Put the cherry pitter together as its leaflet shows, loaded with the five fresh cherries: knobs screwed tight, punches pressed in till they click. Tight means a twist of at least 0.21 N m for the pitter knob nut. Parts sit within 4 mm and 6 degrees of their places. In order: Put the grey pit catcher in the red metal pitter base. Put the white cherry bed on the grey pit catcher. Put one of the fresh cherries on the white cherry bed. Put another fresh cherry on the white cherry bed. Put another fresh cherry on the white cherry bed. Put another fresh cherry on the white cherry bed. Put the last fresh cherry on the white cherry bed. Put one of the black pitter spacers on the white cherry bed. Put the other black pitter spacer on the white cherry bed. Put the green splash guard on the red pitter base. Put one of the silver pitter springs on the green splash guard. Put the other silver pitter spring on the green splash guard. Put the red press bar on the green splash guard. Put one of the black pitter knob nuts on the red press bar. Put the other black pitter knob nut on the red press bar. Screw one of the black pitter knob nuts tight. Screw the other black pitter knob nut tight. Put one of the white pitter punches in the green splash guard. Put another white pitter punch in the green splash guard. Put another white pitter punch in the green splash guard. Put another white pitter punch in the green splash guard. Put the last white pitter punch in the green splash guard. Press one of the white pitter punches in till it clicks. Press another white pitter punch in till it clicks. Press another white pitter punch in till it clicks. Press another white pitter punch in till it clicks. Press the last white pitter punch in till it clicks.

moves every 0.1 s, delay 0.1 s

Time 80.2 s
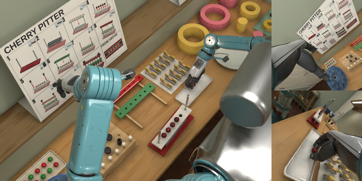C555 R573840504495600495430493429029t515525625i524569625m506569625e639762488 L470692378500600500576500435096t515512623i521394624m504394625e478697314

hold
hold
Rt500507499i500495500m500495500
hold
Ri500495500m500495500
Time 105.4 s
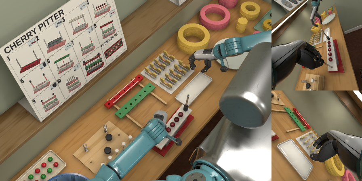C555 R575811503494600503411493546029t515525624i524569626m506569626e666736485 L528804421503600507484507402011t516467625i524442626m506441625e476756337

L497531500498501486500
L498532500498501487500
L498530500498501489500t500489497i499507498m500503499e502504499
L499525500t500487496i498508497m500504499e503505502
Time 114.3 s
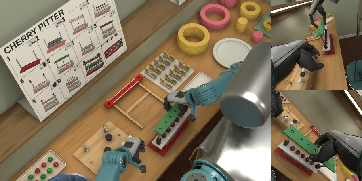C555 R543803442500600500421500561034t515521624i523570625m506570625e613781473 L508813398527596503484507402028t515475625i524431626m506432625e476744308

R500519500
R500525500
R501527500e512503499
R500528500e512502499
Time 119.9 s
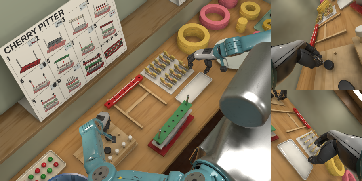C555 R574810503494600503411493546053t515513625i524580626m506581626e666736485 L471837441501600507484507402007t515466625i525444627m506442626e482761352

Lt501491497i498505498m500502498
Lt501487496i499507498m500503498
L500495500t501490497i499506498e496493498
L500484500
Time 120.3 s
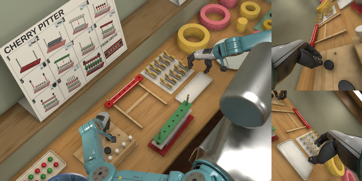C555 R574810503494600503411493546053t515513625i524580626m506581626e666736485 L471837441501600507484507402005t515465625i524446626m506443625e482761352

L502477500500499500500
L508476501
L519478504500498500500
L532479507500497500500
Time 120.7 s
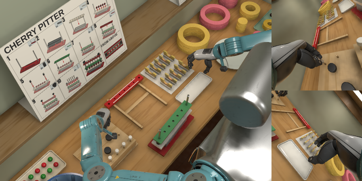C555 R574810503494600503411493546053t515513625i524580626m506581626e666736485 L472829441501600507485507401005t515465625i525446626m506443626e478755350

L542479508500496500500t502490497i498506498m500504498
L548479509500496499500t502489497m500505498
L550479510500496499500t502488496i497507497m499505497
L550480511500495499500
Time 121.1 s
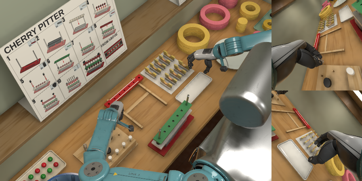C555 R574810503494600503411493546053t515513625i524580626m506581626e666736485 L489820444500600507489507401005t515464625i525446626m507443626e476749350

L550480511500495500500
L550479511500496500500
L550479511500496500500
L549480512500496499500e512502527
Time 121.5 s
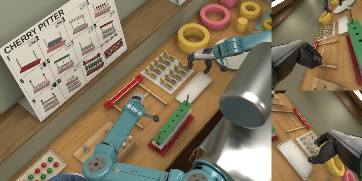C555 R574810503494600503411493546053t515513625i524580626m506581626e666736485 L510811449500600507496507400005t515464624i524445626m506443625e479752356

L549480512500496499500e515500531
L549480512500496500500e518499533
L550479512500497500500
L549479513500497500500
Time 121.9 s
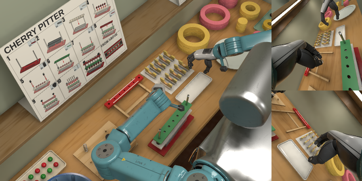C555 R574810503494600503411493546053t515513625i524580626m506581626e666736485 L530803454500600507502507400005t515464624i524445626m506443625e485752368

L548481513500497500500
L546483513500497500500
L538487511500497500500
L527493508
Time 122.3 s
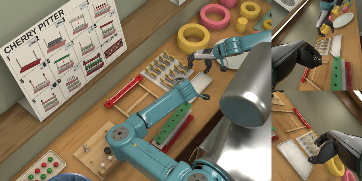C555 R574810503494600503411493546053t515513625i524580626m506581626e666736485 L551795459500600507506507400005t515464624i524445626m506443625e497752383

L516498505
L507500502
L503500501
hold
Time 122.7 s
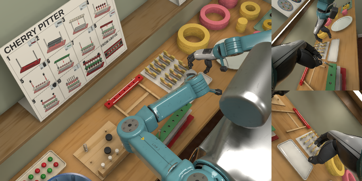C555 R574810503494600503411493546053t515513625i524580626m506581626e666736485 L559793461500600507508507401005t515464624i524445626m506443625e503752388

hold
hold
L499500500500499500500
Le499496501
hold
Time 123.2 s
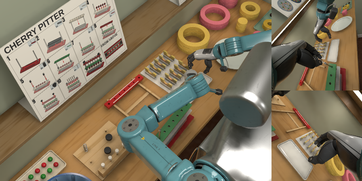C555 R574810503494600503411493546053t515513625i524580626m506581626e666736485 L559793461500600507508507401005t515464624i524445626m506443625e503752388

hold
hold
L501505500
L502510500
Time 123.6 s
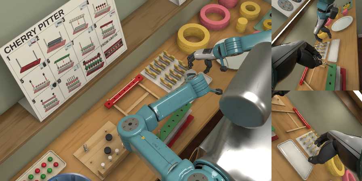C555 R574810503494600503411493546053t515513625i524580626m506581626e666736485 L559793462500600507509507401005t515464624i524445626m506443625e503751389

L502512500
L501511500
L500513500
L499516500
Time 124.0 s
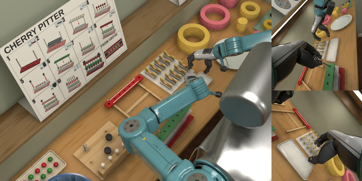C555 R574810503494600503411493546053t515513625i524580626m506581626e666736485 L559798462500600507509507401005t515464624i524445626m506443625e504753388

L499520500e504516495
L500522500e506522492
L500524500e507521492
L500524500e507520492
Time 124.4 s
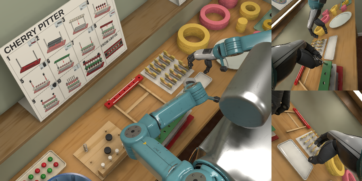C555 R574810503494600503411493546053t515513625i524580626m506581626e666736485 L559807462500600507509507401005t515464624i524445626m506443625e505760386

L500522500e508521491
L500519500e507517492
L500511500
hold
